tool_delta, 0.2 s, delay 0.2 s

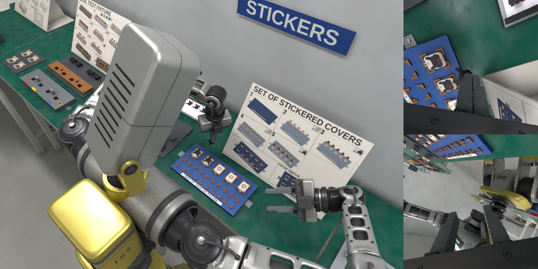R 198 743 384, -92 35 19, 8 61 -79, 39. L 44 822 680, 0 100 0, 96 0 29, 0. Base. Camera 899, 0 76 65, 100 0 0

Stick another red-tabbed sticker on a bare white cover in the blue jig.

R500500500 L435499509500499465500 B500500500
